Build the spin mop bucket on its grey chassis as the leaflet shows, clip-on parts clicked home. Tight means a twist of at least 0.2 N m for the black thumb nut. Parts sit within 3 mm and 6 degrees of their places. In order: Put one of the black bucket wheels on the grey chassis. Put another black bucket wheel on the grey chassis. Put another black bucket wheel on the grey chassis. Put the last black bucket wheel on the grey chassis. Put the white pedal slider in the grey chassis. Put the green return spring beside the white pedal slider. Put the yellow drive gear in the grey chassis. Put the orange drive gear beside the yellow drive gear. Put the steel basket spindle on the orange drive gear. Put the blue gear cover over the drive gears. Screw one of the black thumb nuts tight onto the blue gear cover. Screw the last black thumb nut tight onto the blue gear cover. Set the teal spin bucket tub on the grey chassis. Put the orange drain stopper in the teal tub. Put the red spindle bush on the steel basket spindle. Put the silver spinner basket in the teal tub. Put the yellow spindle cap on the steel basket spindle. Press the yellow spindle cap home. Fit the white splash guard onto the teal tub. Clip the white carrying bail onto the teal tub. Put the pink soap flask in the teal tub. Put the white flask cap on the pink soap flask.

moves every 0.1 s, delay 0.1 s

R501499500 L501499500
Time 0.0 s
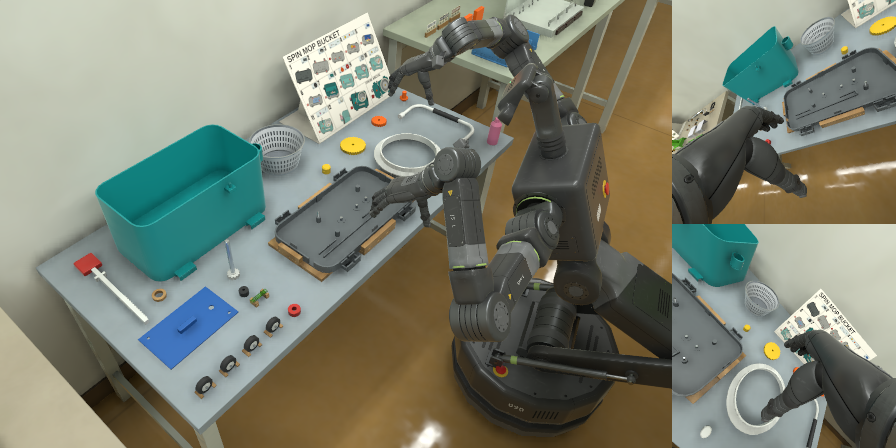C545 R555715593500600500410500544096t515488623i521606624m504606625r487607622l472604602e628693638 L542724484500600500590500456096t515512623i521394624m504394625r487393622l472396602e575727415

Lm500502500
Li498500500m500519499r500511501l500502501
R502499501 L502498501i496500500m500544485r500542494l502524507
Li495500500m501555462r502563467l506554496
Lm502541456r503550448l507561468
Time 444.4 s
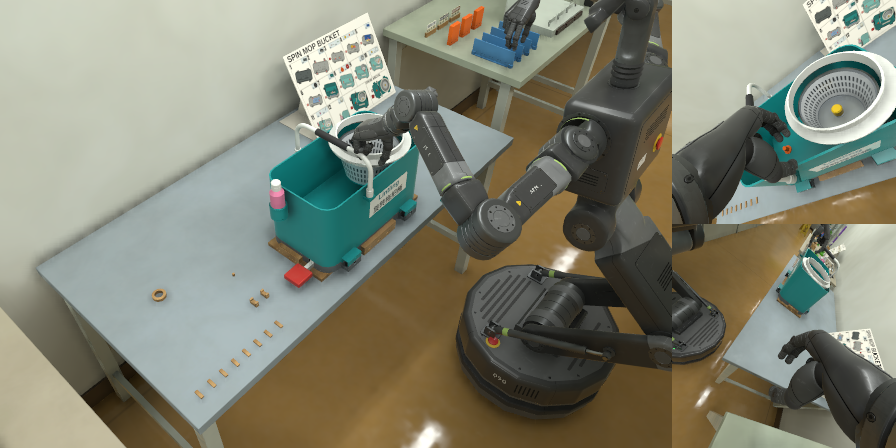C545 R647714670500600500430500429046t515516624i524577625m507577626r491540566l479539560e730684663 L526713522499600499581501441036t515479624i524427625m506427626r490459566l479460560e577693441

L539469508500500500500r500501500l500501500
L542467510
L542467510
L539469509500500500500
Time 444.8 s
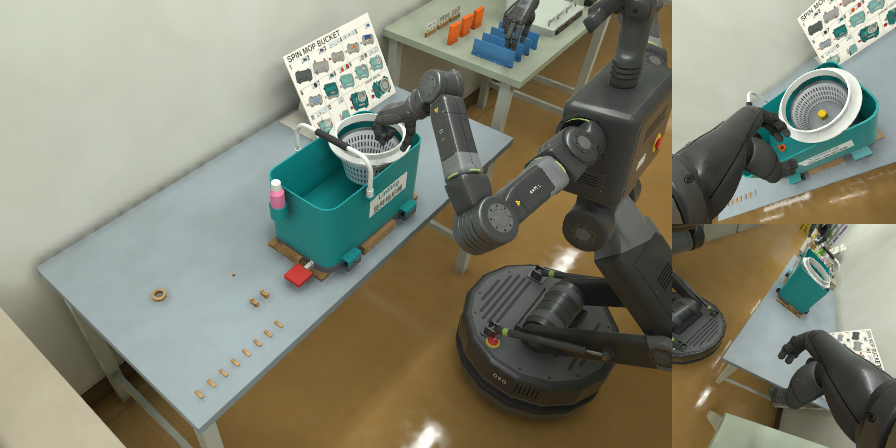C545 R647714670500600500430501429046t515516624i524577625m507577626r491540566l479539560e730684663 L540702525499600500581501441036t515479624i524427625m506427626r490460566l479461560e575691443

L536471508e493482512
L530477506
L524481505
L513490503
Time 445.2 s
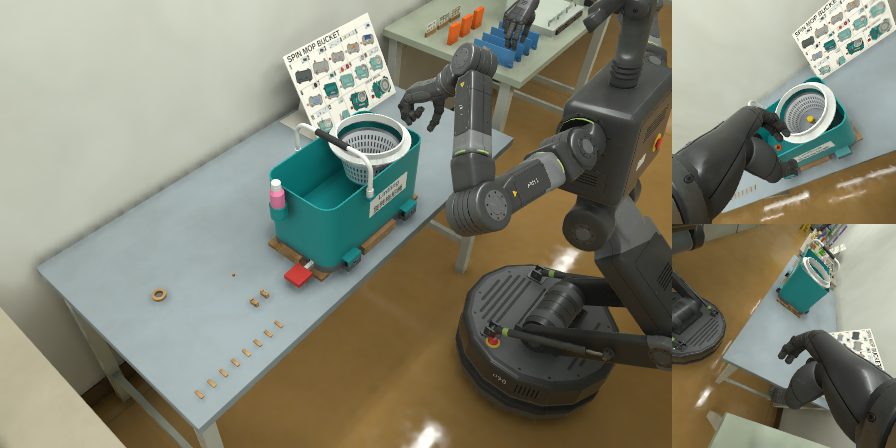C545 R647714670500600500430501429046t515516624i524577625m507577626r491540566l479539560e730684663 L555691529498600500581502441036t515479624i524427625m506427626r490460566l478461560e571684447

L505496501500501500500
hold
L500500499
hold
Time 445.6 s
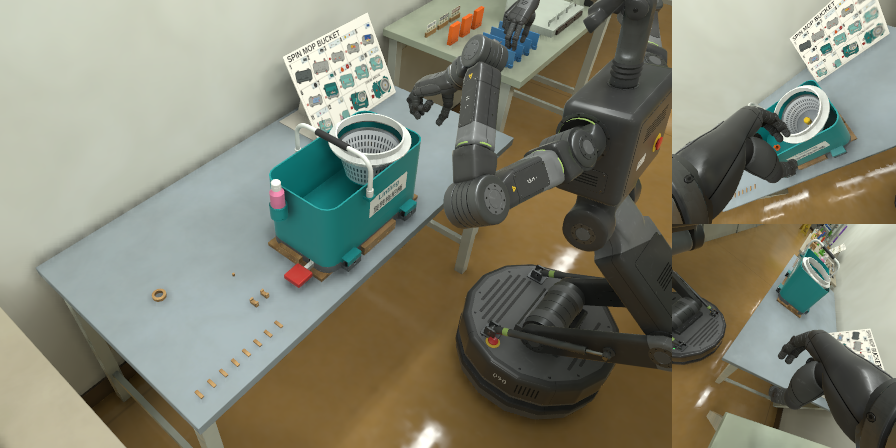C545 R647714670500600500430501429046t515516624i524577625m507577626r491540566l479539560e730684663 L558688530498600500580502440036t515479624i524427625m506427626r490460566l478461560e571682449

hold
hold
L499500500
hold
hold
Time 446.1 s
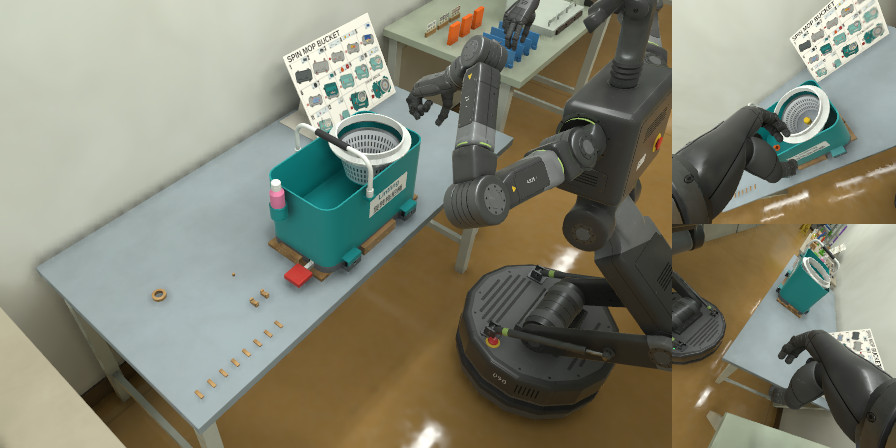C545 R647714670500600500430501429046t515516624i524577625m507577626r491540566l479539560e730684663 L558688530498600500580501440036t515479624i524427625m506427626r490460566l478461560e571682448

hold
L501499499
hold
hold
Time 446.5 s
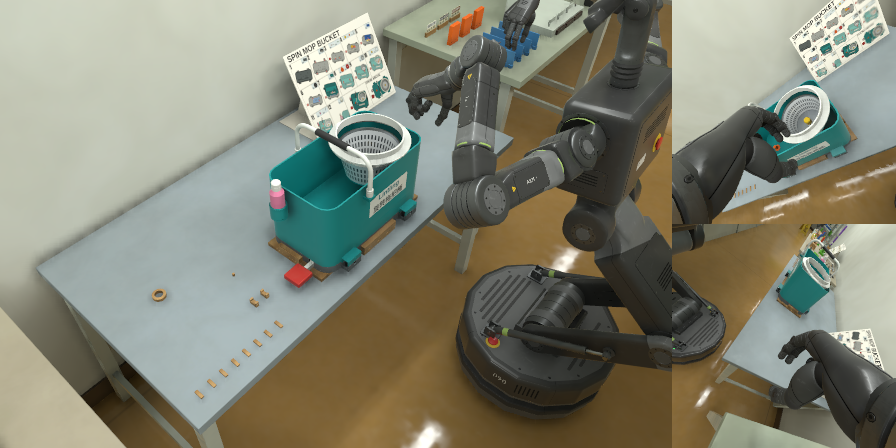C545 R647714670500600500430501429046t515516624i524577625m507577626r491540566l479539560e730684663 L558688530498600500580501440036t515479624i524427625m506427626r490460566l478461560e571682448

hold
hold
hold
hold
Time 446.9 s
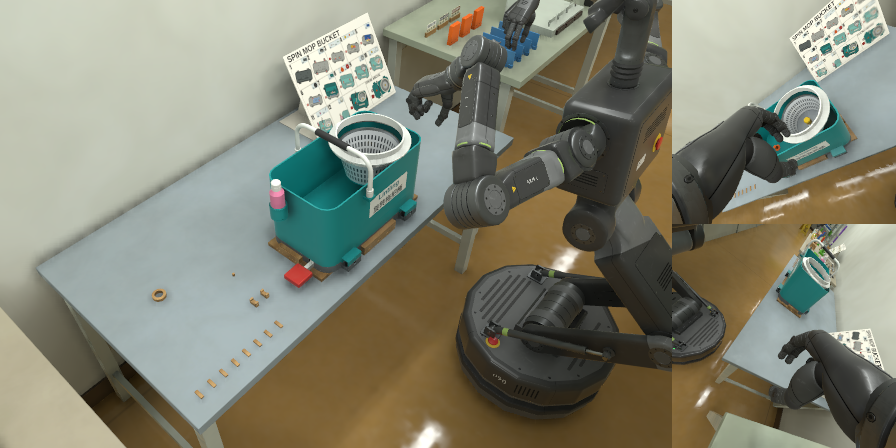C545 R647714670500600500430501429046t515516624i524577625m507577626r491540566l479539560e730684663 L558688530498600500580501440036t515479624i524427625m506427626r490460566l478461560e571682448

done
